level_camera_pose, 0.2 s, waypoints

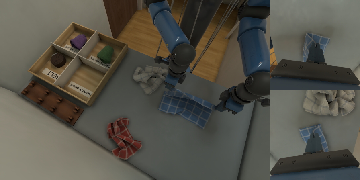R 139 612 266, -5 100 -8, 46 9 88, 2. L 361 615 154, -4 100 -8, -47 -10 -88, 2. Base. Camera 731, -4 93 37, 100 4 0
R535653317495600492546509588002 L590654288496600492453490412002 B500500500

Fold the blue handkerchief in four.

R533656314495600493545508589004 L589657286497600493454492412000
